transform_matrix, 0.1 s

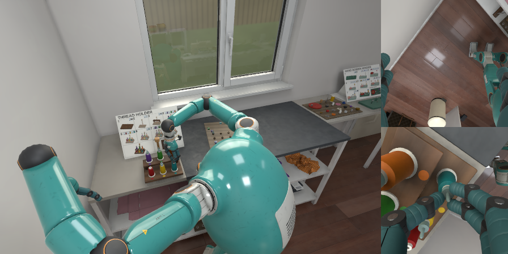R 426 -55 108, 0 0 -100, -100 6 0, 4, tips 0 -8 145, 12 14 148, -12 10 147. L 316 484 357, 0 0 -100, 0 -100 0, 126, tips 0 75 145, 12 -74 147, -12 -74 147. Base. Camera -195 528 892, 52 -65 -56, -80 -60 -6
right matrix: -0.057 -0.998 -0.004 0.426 -0.998 0.057 0.002 -0.055 -0.002 0.004 -1.000 0.108; gripper: 0.004; thumb: 0.000 -0.008 0.145; index: 0.012 0.014 0.148; middle: -0.012 0.010 0.147
left matrix: 1.000 0.000 0.000 0.316 0.000 -1.000 -0.001 0.484 0.000 0.001 -1.000 0.357; gripper: 0.126; thumb: 0.000 0.075 0.145; index: 0.012 -0.074 0.147; middle: -0.012 -0.074 0.147
base: 0.000 0.000 0.000

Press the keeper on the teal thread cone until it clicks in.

right matrix: -0.057 -0.998 -0.003 0.426 -0.998 0.057 0.002 -0.055 -0.002 0.003 -1.000 0.121; gripper: 0.029; thumb: 0.000 -0.023 0.145; index: 0.012 0.025 0.147; middle: -0.012 0.024 0.146
left matrix: 1.000 0.000 0.001 0.316 0.000 -1.000 -0.001 0.484 0.001 0.001 -1.000 0.358
